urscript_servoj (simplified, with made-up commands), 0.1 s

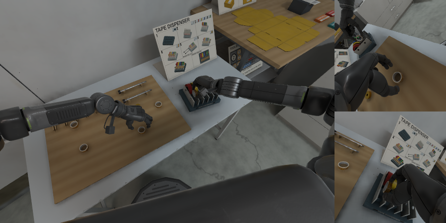R joints 56 62 -85 101 27 -28 67, 510 -268 105, 18 19 -96, 97 13 21, 19, tips 14 24 124, 15 70 125, 6 46 63, -10 43 56, -22 42 51. L joints 71 32 -104 90 100 -35 -45, 408 35 57, 0 0 -100, 1 100 0, 58, tips 15 -10 124, 23 -83 126, 7 -83 125, -10 -40 66, -21 -39 59. Torso joints 349. Base. Head -13 56. Camera 65 -17 678, 53 -12 -84, -22 -97 0
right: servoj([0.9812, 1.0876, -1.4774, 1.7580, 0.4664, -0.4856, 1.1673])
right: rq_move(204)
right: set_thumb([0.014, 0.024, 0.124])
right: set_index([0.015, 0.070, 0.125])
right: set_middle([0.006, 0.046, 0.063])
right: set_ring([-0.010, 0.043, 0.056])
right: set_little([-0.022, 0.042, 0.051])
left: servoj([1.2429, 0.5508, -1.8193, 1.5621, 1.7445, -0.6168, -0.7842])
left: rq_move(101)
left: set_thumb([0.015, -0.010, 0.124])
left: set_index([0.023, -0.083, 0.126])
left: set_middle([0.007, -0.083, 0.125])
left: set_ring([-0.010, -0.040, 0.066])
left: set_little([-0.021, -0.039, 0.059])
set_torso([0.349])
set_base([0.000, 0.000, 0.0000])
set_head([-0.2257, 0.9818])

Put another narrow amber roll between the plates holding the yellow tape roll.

right: servoj([0.9763, 1.0850, -1.4766, 1.7514, 0.4633, -0.4814, 1.1674])
right: rq_move(244)
right: set_thumb([0.016, 0.038, 0.121])
right: set_index([0.017, 0.055, 0.121])
left: servoj([1.2203, 0.5403, -1.8164, 1.5371, 1.7452, -0.6100, -0.8039])
left: rq_move(116)
left: set_thumb([0.015, -0.015, 0.124])
left: set_index([0.023, -0.079, 0.126])
left: set_middle([0.007, -0.079, 0.125])
set_base([0.000, 0.000, 0.0001])
set_head([-0.2247, 0.9820])
